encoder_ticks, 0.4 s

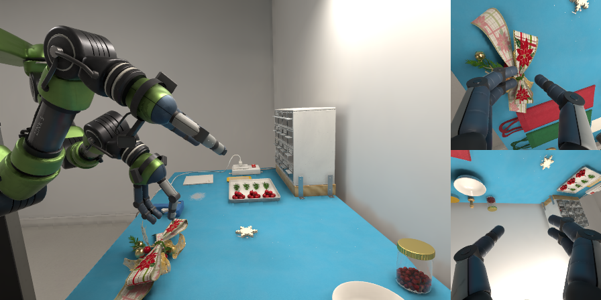R joints 19 41 97 5 -83 -113, 762 -352 308, 63 48 -61, -49 86 16, 72, tips 0 -45 146, 12 44 146, -12 44 146. L joints -45 45 65 153 67 24, 633 -239 122, 20 6 -98, 92 -34 17, 28, tips 0 23 146, 12 -22 147, -12 -22 147. Torso joints 545. Camera 808 -790 364, -3 99 -17, 100 2 -6
2266,2516,3151,2106,1104,760,72,0,-45,146,12,44,146,-12,44,146,1530,2561,2787,3794,2809,2319,28,0,23,146,12,-22,147,-12,-22,147,545

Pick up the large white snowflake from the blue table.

2267,2515,3152,2107,1105,760,72,0,-45,146,12,44,147,-12,44,147,1587,2585,2836,3739,2748,2380,29,0,24,146,12,-22,147,-12,-23,147,545
